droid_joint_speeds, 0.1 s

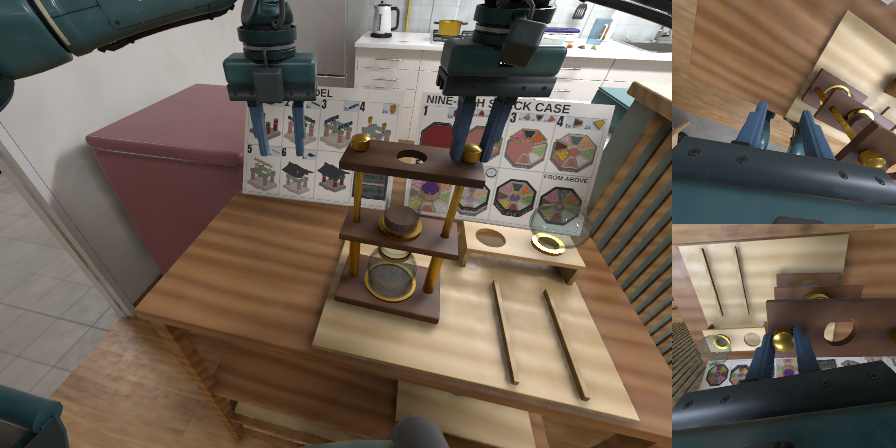R joints 113 17 -89 72 -71 104 -132, 500 -66 317, 0 0 -100, -17 99 0, 25. L joints 115 36 -97 82 -71 101 -120, 503 196 292, 0 0 -100, 23 -97 0, 42. Torso joints 384. Base. Camera 112 19 492, 75 18 -64, 23 -97 0

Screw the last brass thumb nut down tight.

[0.09, 0.01, -0.16, 0.01, 0.12, -0.09, 2.20, 1.00, 0.00, 0.00, 0.00, 0.00, 0.00, 0.00, 0.00, 0.61, 0.000, 0.000, 0.000, 0.00]
